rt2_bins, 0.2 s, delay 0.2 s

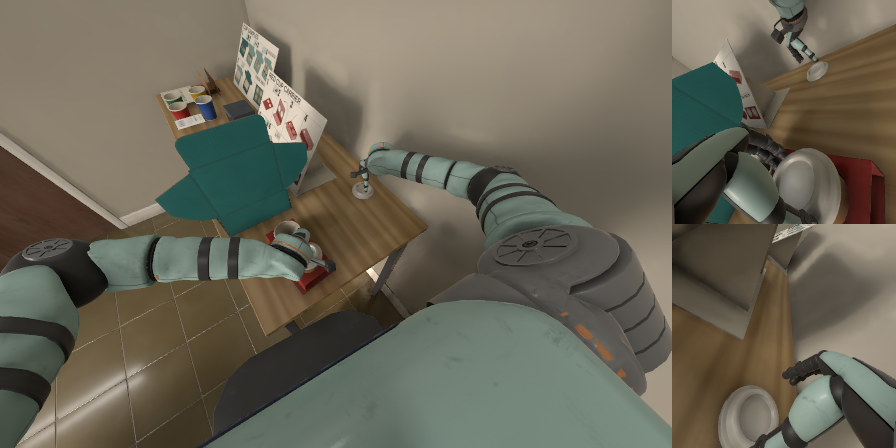R 551 -415 864, 0 -1 -100, 93 -36 1, 81, tips 13 -8 104, 17 85 106, 3 86 105. L 353 -101 912, 1 -2 -100, -91 41 -2, 59, tips 11 0 104, 18 -72 105, 3 -70 104. Base. Head -28 54. Camera 73 -35 1457, 49 -28 -83, -47 -88 2

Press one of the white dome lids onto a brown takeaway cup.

0 128 128 128 128 128 128 1 128 128 128 128 128 128 128 128 128 128 128 127 126 119 128 115 128 128 128 128 128 128 128 128 128 128 128 128 128 128
